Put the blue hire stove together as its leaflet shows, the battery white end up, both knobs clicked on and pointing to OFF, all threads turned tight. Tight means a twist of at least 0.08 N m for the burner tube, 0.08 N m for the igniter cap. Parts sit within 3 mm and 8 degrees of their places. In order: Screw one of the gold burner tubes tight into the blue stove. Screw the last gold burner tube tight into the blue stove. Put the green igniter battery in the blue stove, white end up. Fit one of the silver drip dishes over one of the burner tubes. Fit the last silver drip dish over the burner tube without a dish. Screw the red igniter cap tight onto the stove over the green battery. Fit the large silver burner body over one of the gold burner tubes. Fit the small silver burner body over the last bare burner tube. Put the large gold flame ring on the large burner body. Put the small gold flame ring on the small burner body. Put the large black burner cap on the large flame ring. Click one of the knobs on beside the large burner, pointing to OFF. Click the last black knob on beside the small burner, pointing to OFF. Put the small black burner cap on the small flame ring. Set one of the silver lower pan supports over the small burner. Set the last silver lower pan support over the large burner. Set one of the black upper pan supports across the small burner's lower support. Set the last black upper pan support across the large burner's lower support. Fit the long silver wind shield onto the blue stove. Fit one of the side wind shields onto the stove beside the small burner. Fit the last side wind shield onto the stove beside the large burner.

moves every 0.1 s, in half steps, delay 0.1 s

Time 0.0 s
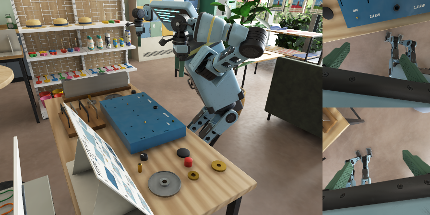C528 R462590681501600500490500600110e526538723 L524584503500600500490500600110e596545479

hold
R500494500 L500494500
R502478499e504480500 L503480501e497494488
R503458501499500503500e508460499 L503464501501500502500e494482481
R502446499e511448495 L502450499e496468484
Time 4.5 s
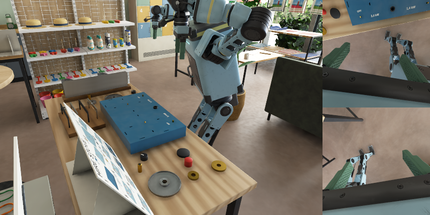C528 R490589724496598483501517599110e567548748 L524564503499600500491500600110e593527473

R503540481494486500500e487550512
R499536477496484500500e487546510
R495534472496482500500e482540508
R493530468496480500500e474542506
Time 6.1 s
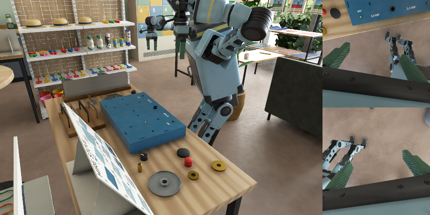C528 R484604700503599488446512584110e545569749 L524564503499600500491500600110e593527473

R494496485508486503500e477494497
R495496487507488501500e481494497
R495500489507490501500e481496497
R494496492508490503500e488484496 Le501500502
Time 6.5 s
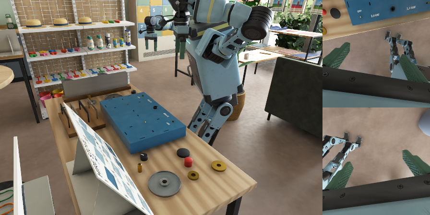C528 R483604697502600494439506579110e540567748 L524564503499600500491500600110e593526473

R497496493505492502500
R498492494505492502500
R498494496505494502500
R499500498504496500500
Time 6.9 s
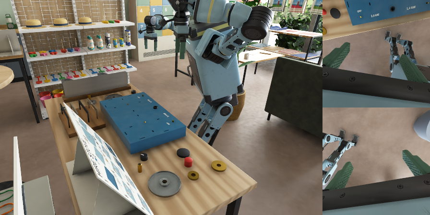C528 R482603696500600498434502575110e539565748 L524564503499600500491500600110e593526473

R497498499503496501500
hold
hold
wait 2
L498500496503498501500
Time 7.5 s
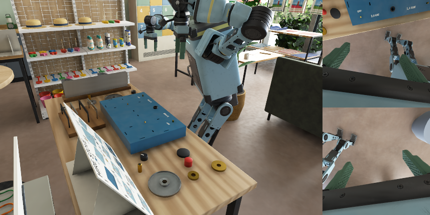C528 R482602696500600500433500574110e538565747 L524564503499600500491500600110e593526473

L494502492505496502500
L490504487506494504500
L488504481509494505500
L484508476511492506500e497538477
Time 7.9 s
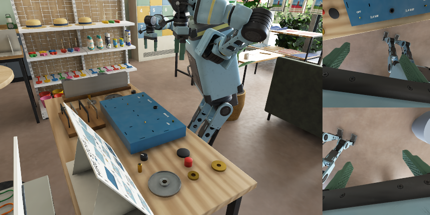C528 R482602696500600499433500574110e538565747 L523564501497600504487496599110e594530471

L480510472514490507500e494546474
R499500498 L474514468516488508500e492552475
L471520466518486508500e489558474
L467526466520486507500e482564473
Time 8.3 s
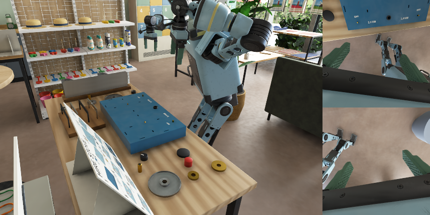C528 R482603696500600499433501574110e538565747 L518567494491598515480483597110e592542466

L460530467520486507500e474566474
L453540470521488504500e466570475
L446544475520488502500e457570479
L440548481520490501500e447572483
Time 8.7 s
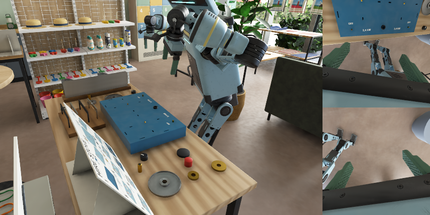C528 R482602696500600499433500574110e538565747 L508574487485594530471466590110e584557460

L433554491519492499500
L428556499518492497500e432566491
L424560510515494494500e426560500
L419556523510498494500e414550507
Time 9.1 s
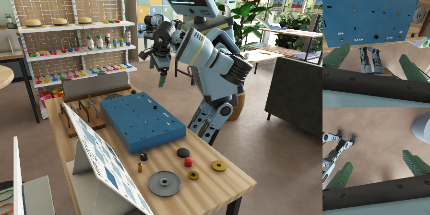C528 R482602696500600500433500574110e538565747 L493586486484589543465454581110e569572459

L415556535507500491500e408542514
L414552544504502490500e405534522
L416546554501502491500e401524528
L418540559494504492500e408514534
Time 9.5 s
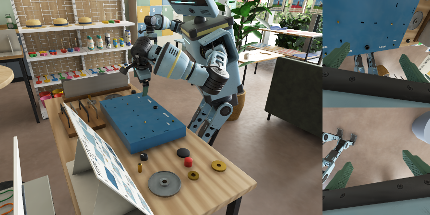C528 R482602696500600500433500574110e538565747 L474598494491587548462452579110e547580464

L421536565490506491500e402502540
L425524565488506492500e409492546
L430522566484504493500e415488550
L435514563481504495500e422480552
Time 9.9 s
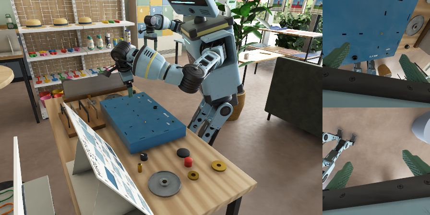C528 R482602696500600500433500574110e538564747 L457605508500591542462461584110e527579474

L444508560477506497500e428474551
L449502555476506499500e435470553
L454496547477504501500e446468553
L457492542477502503500e452468552
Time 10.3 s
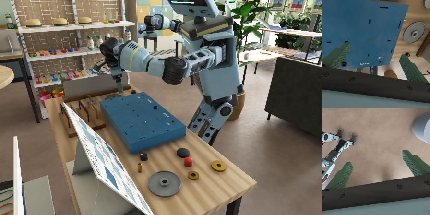C528 R482602696500600500433500574110e538565747 L445607521504597526465477591110e512573486

L464492534477502503500e461470546
L469490530479502502500e467472542
L474486526482502503500e474472537
L480488519484500504500e482476529
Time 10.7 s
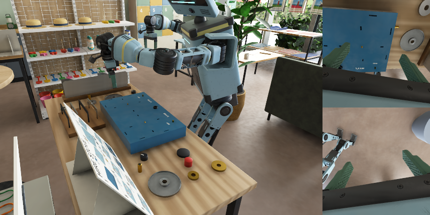C528 R482603696500600500433500574110e538565747 L437605529503599510466492594110e504566496

L484488513487500505500
L487492510490500502500
L492496508494500500500
hold
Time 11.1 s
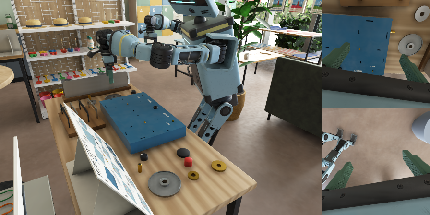C528 R482602696500600500433500574110e538565747 L434603532501600501466500594110e502563501

hold
hold
B502501503
B506503512
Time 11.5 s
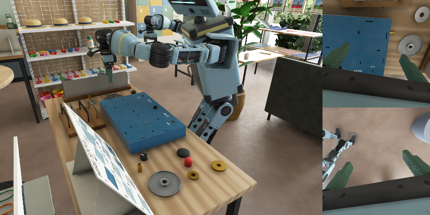C528 R482602696500600500433500574110e537565747 L434602532500600500466500594110e502563500

B512507525
B517511537
B522514548
B527517557
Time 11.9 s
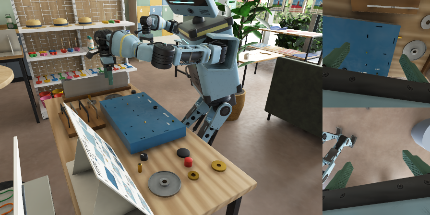C528 R469603683500600499427500568110e516565737 L436602516500600500458500591110e507563488

B530520565
B532522569
B534523573
B535523576
